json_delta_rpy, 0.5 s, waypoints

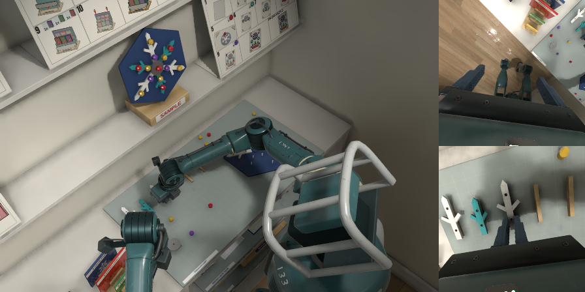R 560 -293 32, 24 -12 -96, -47 -88 -1, 12. L 401 115 388, 0 0 -100, 0 -100 0, 110. Base. Camera 139 481 1354, 18 -61 -77, -96 -27 -1

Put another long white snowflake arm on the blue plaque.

{"right": {"position": {"x": -15.3, "y": -19.2, "z": 31.8}, "rotation": {"roll": 0.0, "pitch": -0.1, "yaw": -3.8}, "grip": 0.00}}
